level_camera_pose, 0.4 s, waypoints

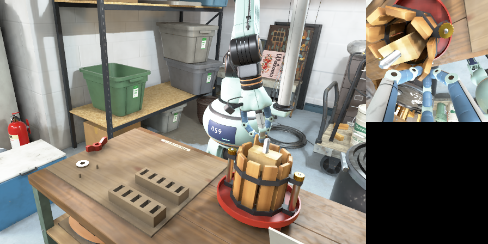R 240 341 712, 27 96 -9, 4 8 100, 6, tips 0 -18 146, 4 5 145, -7 5 144. Base. Camera 549, 2 39 92, 100 -4 0
R560585428527596491504508600006t500500500i500500500m500500500 B500500500

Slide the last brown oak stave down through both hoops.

R560590428527595481504518598000t500514493i485489489m513492491
